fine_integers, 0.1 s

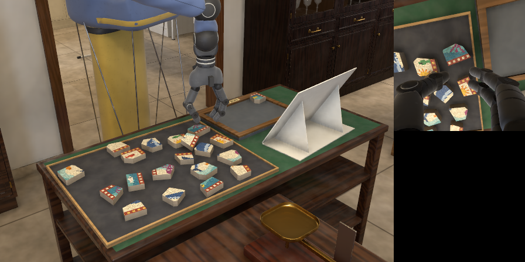R 693 -449 91, -1 0 -100, 55 83 0, 41, tips 0 -33 176, 15 31 178, -15 30 178. Camera 1422 -1536 710, -51 73 -46, 82 57 -2
69277,-44878,9122,-9006,-29985,-4,4110,0,-3293,17630,1517,3088,17828,-1517,3046,17830

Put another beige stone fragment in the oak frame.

70242,-47200,9154,-4619,-31033,75,4362,0,-3400,17619,1517,3255,17836,-1517,3174,17846
